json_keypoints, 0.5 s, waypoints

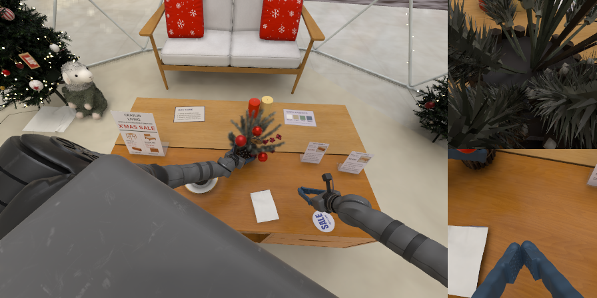R 519 -97 632, 35 50 -79, 82 -57 0, 0. L 616 237 548, 82 -2 -57, -2 -100 0, 106. Camera 80 38 1414, 47 30 -83, 53 -85 0
{"right": {"points": [477.8, -157.2, 727.0, 511.3, -91.6, 631.8, 527.7, -103.0, 631.8]}, "left": {"points": [517.5, 239.3, 616.8, 614.5, 174.0, 548.1, 617.0, 300.2, 547.7]}}

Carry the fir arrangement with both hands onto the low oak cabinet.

{"right": {"points": [503.3, -102.1, 703.9, 538.7, -32.2, 612.5, 555.2, -43.4, 612.5]}, "left": {"points": [509.7, 233.5, 616.8, 579.7, 142.6, 548.1, 622.8, 252.5, 548.0]}}
